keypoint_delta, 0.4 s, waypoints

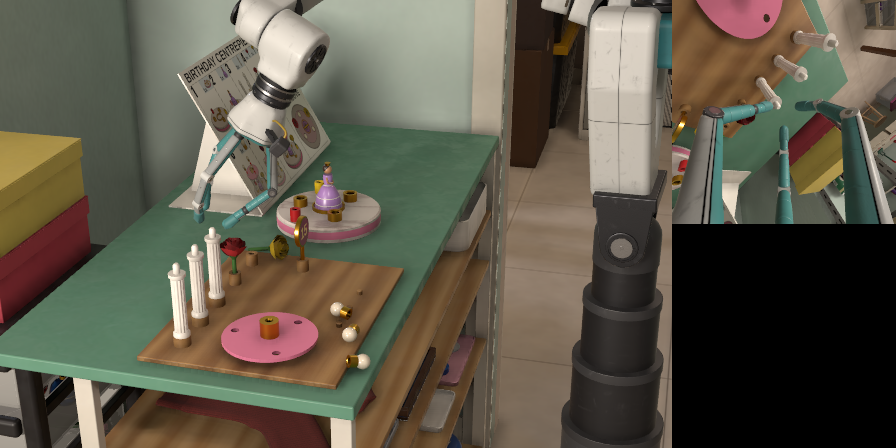R -201 652 1554, -47 88 3, -88 -47 5, 40, tips 0 -26 199, 22 13 199, -23 13 200. Camera 813, -1 40 92, 100 2 0

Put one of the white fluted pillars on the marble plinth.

R501531501495497500503501500i500500500m500500500
